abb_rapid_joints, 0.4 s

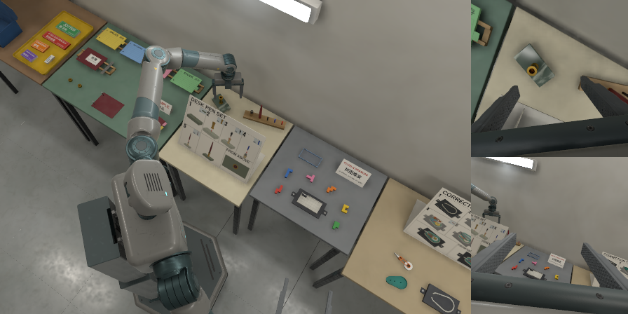R joints 11 36 46 127 -69 86 -29, 457 -368 495, 58 81 -7, 81 -57 12, 128. L joints 84 75 -107 81 -88 67 -99, 527 643 124, 0 0 -100, 96 -28 0, 120. Torso joints 803. Base. Camera 175 -392 1738, 16 39 -91, 95 -32 2
T_ROB_R: MoveAbsJ [11.1,36.2,46.0,126.5,-68.8,86.0,-29.3], vmax, fine, tool0;
T_ROB_R: g_MoveTo 128.0;
T_ROB_L: MoveAbsJ [84.0,74.8,-107.0,81.4,-88.2,66.9,-99.5], vmax, fine, tool0;
T_ROB_L: g_MoveTo 119.9;
Set_torso [803.0];
Set_base [0.0,0.0,0.0];

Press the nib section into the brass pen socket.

T_ROB_R: MoveAbsJ [11.4,36.5,46.0,126.5,-68.7,85.9,-28.9], vmax, fine, tool0;
T_ROB_L: MoveAbsJ [86.2,72.4,-108.3,83.0,-88.5,67.8,-76.8], vmax, fine, tool0;
Set_torso [800.9];
Set_base [-0.1,0.2,0.0];
